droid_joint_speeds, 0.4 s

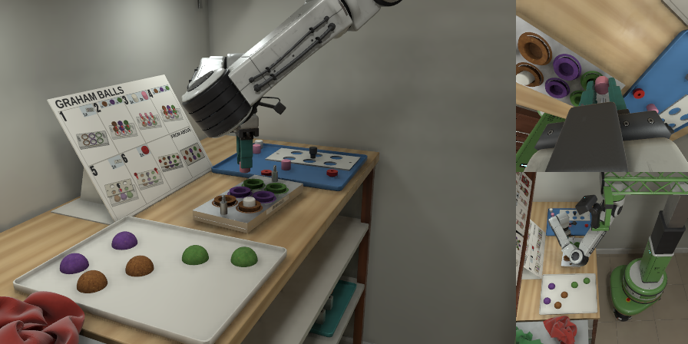R joints -55 57 103 120 -55 -96 -105, 638 -84 83, 0 0 -100, 64 -77 0, 25. Torso joints 542. Base. Camera 128 958 448, 39 -86 -32, -91 -41 -1

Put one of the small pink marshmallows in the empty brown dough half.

[-0.71, 0.26, 0.25, 0.10, -0.09, 0.27, 0.50, 0.76, -0.001, 0.000, 0.000, 0.000]
